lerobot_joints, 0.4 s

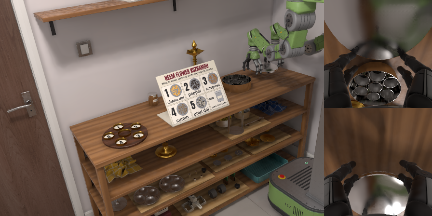R joints 0 13 30 68 124 143 -56, 559 -198 87, 0 0 -100, -100 -1 0, 100, tips 18 -58 147, 18 58 146, -18 59 146, -18 -59 146. L joints -21 15 39 49 47 -131 70, 557 20 88, 0 1 -100, -100 -2 0, 101, tips 18 59 146, 18 -58 146, -18 -58 147, -18 58 146. Torso joints 746. Base. Camera -937 1562 883, 79 -42 -45, -50 -86 -9
{"right_j1.pos": 0.0, "right_j2.pos": 12.9, "right_j3.pos": 29.6, "right_j4.pos": 67.7, "right_j5.pos": 124.2, "right_j6.pos": 142.7, "right_j7.pos": -56.4, "right_grip.pos": 79, "right_thumb_x.pos": 18.4, "right_thumb_y.pos": -58.4, "right_thumb_z.pos": 146.6, "right_index_x.pos": 18.4, "right_index_y.pos": 57.8, "right_index_z.pos": 146.3, "right_middle_x.pos": -18.4, "right_middle_y.pos": 59.2, "right_middle_z.pos": 146.1, "right_ring_x.pos": -18.4, "right_ring_y.pos": -58.9, "right_ring_z.pos": 146.4, "left_j1.pos": -20.8, "left_j2.pos": 15.3, "left_j3.pos": 39.4, "left_j4.pos": 49.1, "left_j5.pos": 47.0, "left_j6.pos": -131.2, "left_j7.pos": 69.5, "left_grip.pos": 80, "left_thumb_x.pos": 18.5, "left_thumb_y.pos": 59.0, "left_thumb_z.pos": 146.2, "left_index_x.pos": 18.4, "left_index_y.pos": -58.3, "left_index_z.pos": 145.9, "left_middle_x.pos": -18.4, "left_middle_y.pos": -57.9, "left_middle_z.pos": 146.5, "left_ring_x.pos": -18.4, "left_ring_y.pos": 57.9, "left_ring_z.pos": 146.5, "t1.pos": 746.2, "forward.pos": 0.0, "left.pos": 0.0, "turn_left.pos": 0.0}

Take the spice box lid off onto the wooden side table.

{"right_j1.pos": 1.3, "right_j2.pos": 14.6, "right_j3.pos": 22.3, "right_j4.pos": 67.5, "right_j5.pos": 131.9, "right_j6.pos": 131.9, "right_j7.pos": -49.9, "right_grip.pos": 80, "right_thumb_x.pos": 18.4, "right_thumb_y.pos": -57.5, "right_thumb_z.pos": 147.2, "right_index_x.pos": 18.4, "right_index_y.pos": 58.1, "right_index_z.pos": 146.2, "right_middle_x.pos": -18.4, "right_middle_y.pos": 49.2, "right_middle_z.pos": 148.1, "right_ring_x.pos": -18.4, "right_ring_y.pos": -50.9, "right_ring_z.pos": 147.4, "left_j1.pos": -22.2, "left_j2.pos": 18.0, "left_j3.pos": 32.1, "left_j4.pos": 47.7, "left_j5.pos": 41.1, "left_j6.pos": -120.6, "left_j7.pos": 64.2, "left_grip.pos": 68, "left_thumb_x.pos": 19.5, "left_thumb_y.pos": 53.7, "left_thumb_z.pos": 146.4, "left_index_x.pos": 18.4, "left_index_y.pos": -49.4, "left_index_z.pos": 147.9, "left_middle_x.pos": -18.4, "left_middle_y.pos": -57.8, "left_middle_z.pos": 146.9, "left_ring_x.pos": -18.4, "left_ring_y.pos": 57.9, "left_ring_z.pos": 146.9, "t1.pos": 746.2, "forward.pos": 0.1, "left.pos": -0.1, "turn_left.pos": 0.0}
